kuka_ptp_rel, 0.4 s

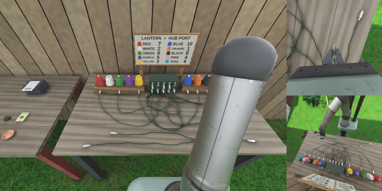R joints 6 26 -34 122 12 24 25, 405 -296 96, 8 -25 -96, -95 -32 0, 11. Torso joints 490. Base. Head 0 46. Camera 13 150 703, 70 0 -72, 0 -100 0

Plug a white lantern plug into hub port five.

PTP_REL {A1 -5.18, A2 -0.73, A3 3.24, A4 -4.73, A5 -1.40, A6 3.57, A7 -6.27}
GRIP(0.0)
